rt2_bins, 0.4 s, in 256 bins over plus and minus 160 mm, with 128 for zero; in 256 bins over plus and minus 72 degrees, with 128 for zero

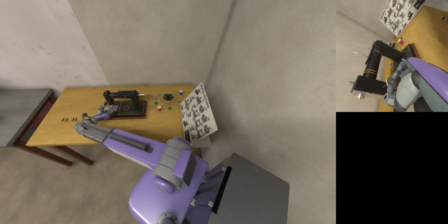R 726 -115 948, 59 -81 4, -75 -57 -34, 3, tips 18 31 104, 18 65 105, 7 32 70, -8 29 64, -17 31 56. Base. Head -55 53. Camera -1 111 1669, 34 -49 -80, -82 -57 0

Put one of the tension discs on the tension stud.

0 132 122 128 128 128 128 255 128 128 128 128 128 128 128 128 128 128 128 128 128 128 128 128 128 128 128 128
